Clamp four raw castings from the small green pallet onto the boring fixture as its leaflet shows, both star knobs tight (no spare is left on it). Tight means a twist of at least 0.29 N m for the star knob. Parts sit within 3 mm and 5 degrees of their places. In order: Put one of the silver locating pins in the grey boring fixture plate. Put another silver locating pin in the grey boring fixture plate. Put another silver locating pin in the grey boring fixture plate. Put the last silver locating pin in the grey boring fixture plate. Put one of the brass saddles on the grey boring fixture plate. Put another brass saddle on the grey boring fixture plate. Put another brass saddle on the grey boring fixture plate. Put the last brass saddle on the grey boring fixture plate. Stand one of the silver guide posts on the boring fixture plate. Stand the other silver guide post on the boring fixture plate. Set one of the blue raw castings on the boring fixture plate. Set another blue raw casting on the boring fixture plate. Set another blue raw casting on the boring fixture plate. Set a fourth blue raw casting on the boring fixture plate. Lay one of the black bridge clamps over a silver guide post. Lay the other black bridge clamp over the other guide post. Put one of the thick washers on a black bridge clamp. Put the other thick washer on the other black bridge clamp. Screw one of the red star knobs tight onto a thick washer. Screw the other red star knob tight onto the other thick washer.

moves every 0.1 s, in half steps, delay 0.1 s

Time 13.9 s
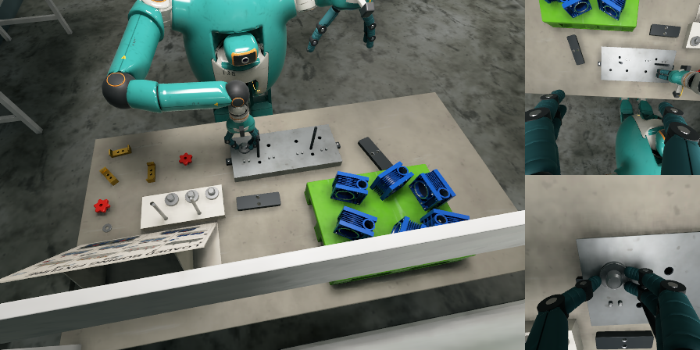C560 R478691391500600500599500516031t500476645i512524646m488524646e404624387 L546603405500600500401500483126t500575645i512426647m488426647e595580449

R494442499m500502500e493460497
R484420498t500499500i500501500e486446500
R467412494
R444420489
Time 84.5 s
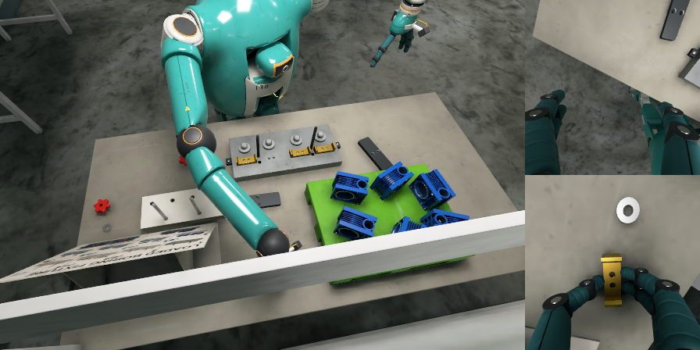C560 R501700289500600499550499413022t500480646i512519647m488520647e457631348 L607649457501600500417501444126t500575645i512426647m488426647e605589531

Rt500514494i500490496m500488496
Rt500516494i500488496m500488496
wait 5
R501486504500502500500
R502468513500504500500e466478489
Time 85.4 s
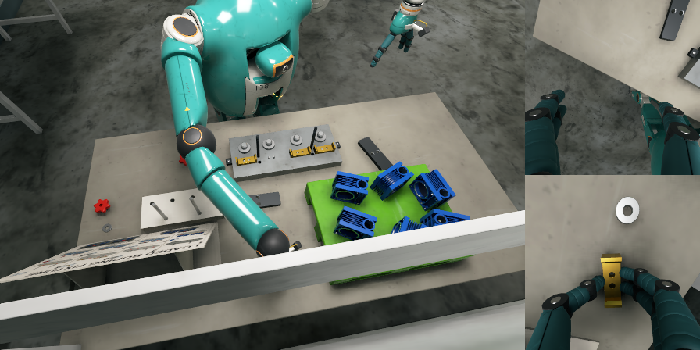C560 R501700288501600499550499413019t500481645i512517646m488517646e457631348 L607649457501600500417501444126t500575645i512426647m488426647e605589531

R503456537499506498500e441470487
R503458565500508500500
R504466584500508500500
R504476596502510499500
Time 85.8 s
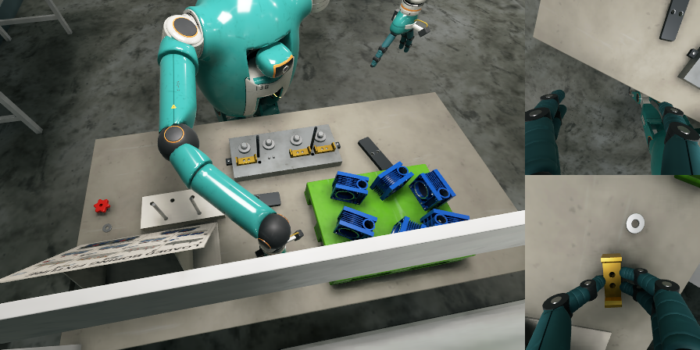C560 R501693296500600498546498411019t500482645i512518646m488517646e446626346 L607649457501600500417501444126t500575645i512426647m488426647e605589531

R505480600503510501500
R505482600503510501500
R506486602503512501500
R504490603503512501500e477492501
